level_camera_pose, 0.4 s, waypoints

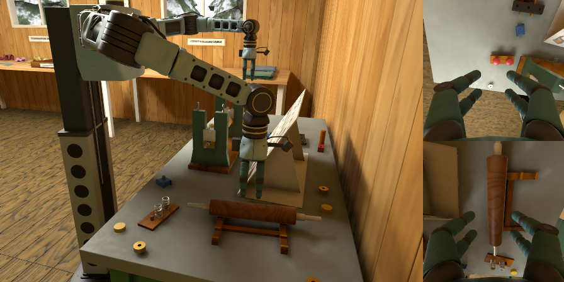R 104 371 662, 0 100 0, -17 0 -99, 59, tips 19 -38 131, 19 38 131, -19 38 131, -19 -39 131. L 176 215 1423, 0 100 0, -12 0 -99, 41, tips 18 29 131, 19 -28 130, -19 -28 131, -19 29 131. Base. Camera 481, 0 36 93, 100 -1 0
R526593415500600500483500401059t500500500i500500500m500500500r500500500 L544554606500600500488500401041t500500500i500500500m500500500r500500500 B500500500

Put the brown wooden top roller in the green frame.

R525593413501600501483501401060t500499500 L544553603500600500488500401041 B507504499
